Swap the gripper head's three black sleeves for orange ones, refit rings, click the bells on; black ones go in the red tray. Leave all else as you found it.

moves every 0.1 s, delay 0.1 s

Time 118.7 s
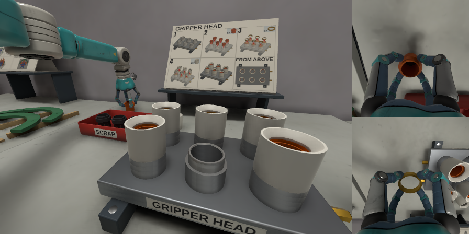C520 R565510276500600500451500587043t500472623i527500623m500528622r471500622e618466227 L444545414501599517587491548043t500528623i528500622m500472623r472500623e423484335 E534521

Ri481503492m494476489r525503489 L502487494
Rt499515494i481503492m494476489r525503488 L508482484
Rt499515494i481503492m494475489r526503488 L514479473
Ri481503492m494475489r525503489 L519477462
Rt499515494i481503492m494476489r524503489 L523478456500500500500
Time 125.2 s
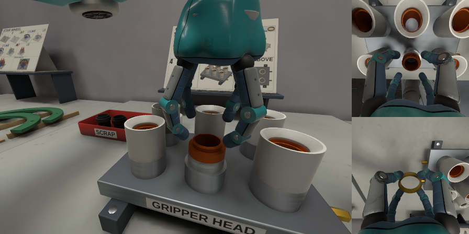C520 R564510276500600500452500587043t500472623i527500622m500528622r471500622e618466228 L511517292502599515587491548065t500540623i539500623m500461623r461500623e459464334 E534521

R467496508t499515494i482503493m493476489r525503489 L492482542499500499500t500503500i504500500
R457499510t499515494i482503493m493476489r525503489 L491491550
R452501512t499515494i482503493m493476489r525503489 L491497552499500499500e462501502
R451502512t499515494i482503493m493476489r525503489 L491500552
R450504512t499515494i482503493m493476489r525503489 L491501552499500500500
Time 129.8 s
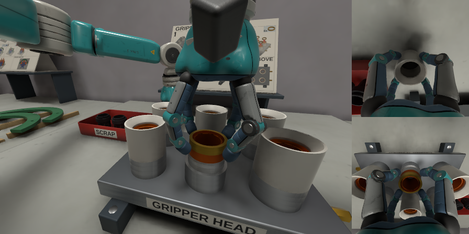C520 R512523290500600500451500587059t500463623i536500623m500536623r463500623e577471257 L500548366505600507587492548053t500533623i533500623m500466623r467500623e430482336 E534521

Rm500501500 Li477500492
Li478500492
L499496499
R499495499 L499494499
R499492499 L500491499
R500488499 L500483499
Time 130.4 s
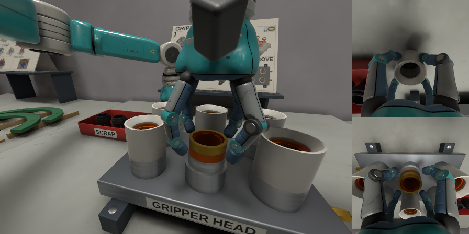C520 R512523290500600500451500587065t500461623i539500623m500539623r461500622e577470257 L500547366505600507587492548052t500532622i532500622m500466623r467500623e430482336 E534521

R500486499e499489500 L500472498
R505482500 L500461494e496478500
R516478502 L501451490
R529478504 L502449483
R541483506 L504452474
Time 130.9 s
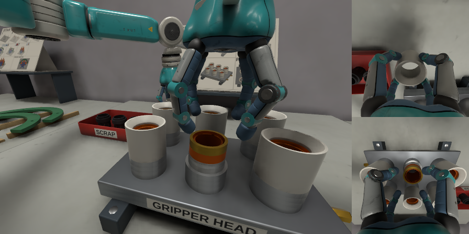C520 R516515290500600500451500587065t500461623i540500623m500539623r461500622e579465256 L500531364505600508587492548052t500532622i532500622m500466623r467500623e429473337 E534521

R547487508 L504458466
R549491508 L506465458
R549493507 L507475452
R550494508 L507483449500500501500
R547496508 L507489447
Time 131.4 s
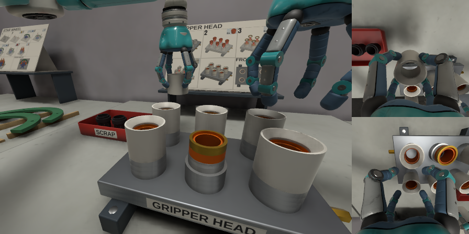C520 R541509294499600500451500587065t500461623i540500623m500539623r461500622e596464248 L503511344505600508587492549052t500532622i532500622m500466623r467500623e428464336 E534521

R541498506 L508490446
R530501504 L508491446
R519502503 L508492446t500485495i478499492m499525490r524499490
R509503501 L508495445i478499492m499525490r524499490
R502501500 L508497446i478499492m499525490r524499490
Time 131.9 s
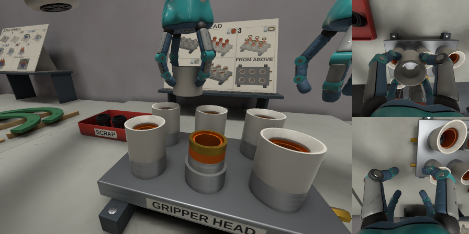C520 R561510298499600499451500587065t500461623i540500623m500539623r461500622e605465241 L508506315504600508587492549052t500532622i532500622m500466623r467500623e438460336 E534521

L507502450i478499493m499525491r524499491
L506511458i478498493m499525491r524499491
R499498499 L504515470i479498493m499525491r525498491e524504497
L502513484i478498493m499525491r525498491e513503498
L501508494i478498492m499525490r525498490
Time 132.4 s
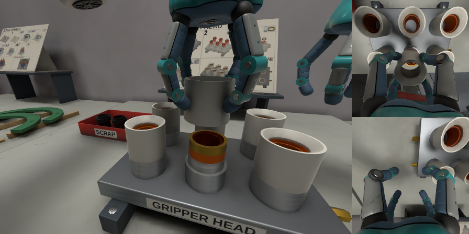C520 R561510298500600499451500587065t500461623i540500623m500539623r461500622e605466241 L511511291504600508587492549052t500532622i532500623m500466623r467500623e455459335 E534521

L500503498i478498492m499525490r525498490
Li478498492m498525490r525498490
Li478498492m498525490r525498490
Li478498492m498525490r525498490
Li478498492m498525490r525498490
Li478498492m498525490r525498490
Li478498492m498525490r525498490
Li479498492m498525490r525498490
L500500500i479498492m498525490r525498490
L500504501i478498492m498525490r525498490
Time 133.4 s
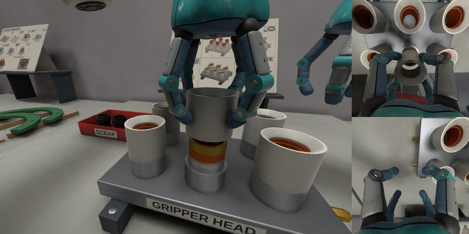C520 R561510298500600500452500587065t500461623i540500623m500539623r461500622e605466241 L512513290505600508587492549052t500532622i532500623m500466623r467500623e456460335 E534521

L500506500i479498493m498525491r525498491
L500504500i479498493m498525491r525498491
L500504499i479498492m498525490r525498490
L499505499i479498492m498525490r525498490
L499506499i479498492m498525490r525498490
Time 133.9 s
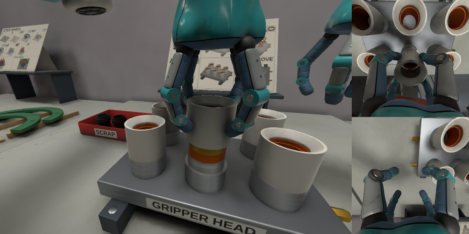C520 R561510298500600500452500587065t500461623i540500623m500539623r461500622e605466241 L512516290505600508587492549052t500532622i532500623m500466623r467500623e456463335 E534521

L500508500i479498492m498525490r525498490
L500510499i479498493m497525491r525498491
L499510499i479498493m497525491r525498491
L499509499i479498492m497525490r525498490
L500508500i479498492m497525490r525498490
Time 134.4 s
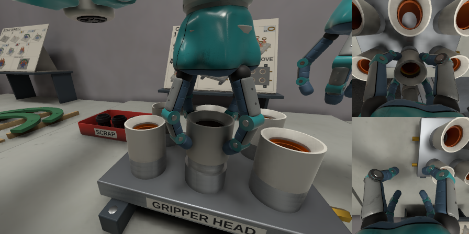C520 R561510298500600500452500587065t500461623i540500623m500539623r461500622e605466241 L512522290505600507587492549052t500532622i532500623m500466623r467500623e456466335 E534521

L500507499i479497492m497525490r525498490
L499506499i479497492m497525490r525497490
L499504500i479497493m497525491r525497491
Li479497493m497524491r524497491
L500503500i479497493m497524491r524497491
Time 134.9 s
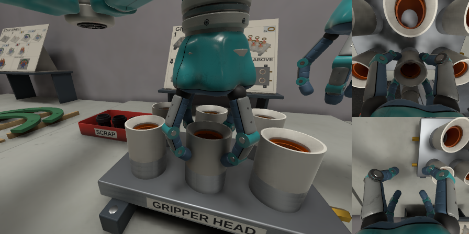C520 R561510298500600500452500587065t500461623i540500623m500539623r461500622e605466241 L512526290505600508587492548052t500532622i532500622m500466622r467500622e456469336 E534521

Li479497493m497524491r524497491
Li479497493m497525491r524497491
Li479497493m497524491r524497491
Li479497493m497524491r524497491
L500502500i479497493m497524491r524497491
L500500500i479497493m497524491r524497491
L500498500i479497493m497524491r524497491
L500497500i479497493m497525491r524497491
L500497500i479497493m497525491r525497491
Li479497493m497525491r525497491
Li479497493m497525491r525497491
Li479497493m496525491r525497491
Li479497493m496526491r525497491
R500497497t500495500i505500500m500506500r494500501 Lt500492498i489498497m498514496r513498496
R502493493 L500499500t500501500i499500500m500501500r501500500
R504487486m500505500 L500498500t500502500i501500500m500499500r499500500
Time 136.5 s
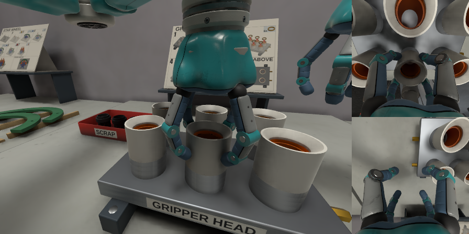C520 R561510297500600500451500587067t500460623i540500623m500540623r460500623e605466241 L512525290505600507587492548053t500532622i532500623m500466622r466500622e457469335 E534521

R506480478t500498500m500502500r498500500 L500495499t500503500i503500500m500498500r498500500
R508475472 L500491499t500503500i504500500m500497500r497500500
R509471467e517480477 L499485499t500508500i509500500m500492500r492500500
R509473467500500499500e515473475 L499480499t500509500i509500500m500490500r492500500
R508477471e513477476 L499475499i508500500m500494500
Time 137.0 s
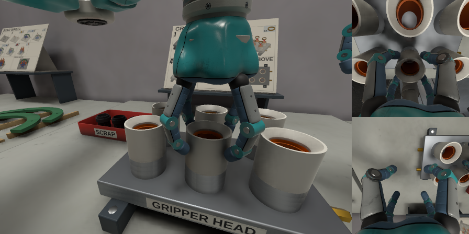C520 R565499285500600500452500587075t500456623i544500623m500544623r455500623e613459232 L512522290505600508587492548062t500537623i537500623m500461623r462500623e456466335 E534521

R506486478e509488483 L500467500499500501500t500504500
R504493486 L501457502497500502500
R502498492 L502453504496500503500
L502456505496500503500
L502466504496500502500
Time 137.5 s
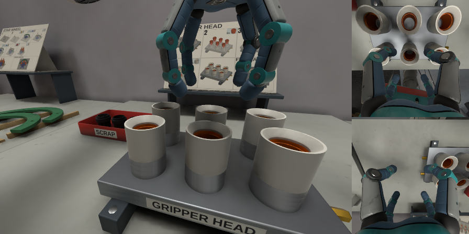C520 R568493275500600500452500587075t500456623i544500623m500544623r455500623e617453224 L513503291502600504587496549075t500544623i544500623m500455623r456500623e455456334 E534521

L502479503
L501491501
L500496500
hold
hold
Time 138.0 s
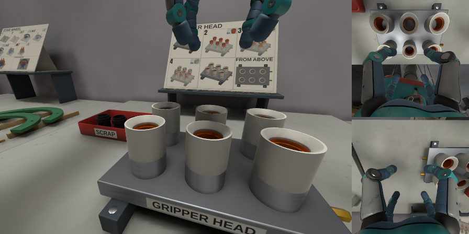C520 R568494275500600500452500587075t500456623i544500623m500544623r455500623e618453224 L514494293500600501587500549075t500544623i545500623m500455623r456500623e454452333 E534521

hold
hold
hold
hold
hold
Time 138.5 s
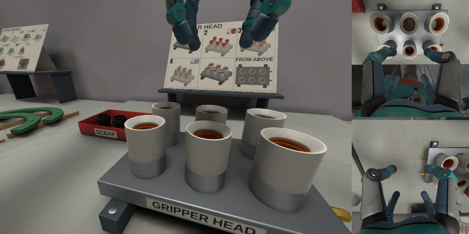C520 R568494275500600500452500587075t500456623i544500623m500544623r455500623e618453224 L514494293500600501587499549075t500544623i545500623m500455623r456500623e454452333 E534521

hold
hold
hold
hold
hold
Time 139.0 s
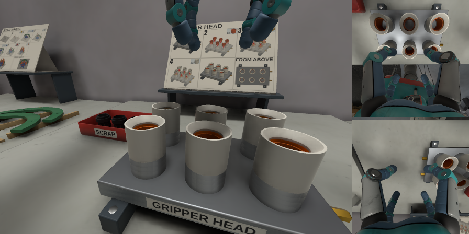C520 R568494275500600500452500587075t500456623i544500623m500544623r455500623e618453224 L514494293500600501587499549075t500544623i545500623m500455623r456500623e454452333 E534521

done
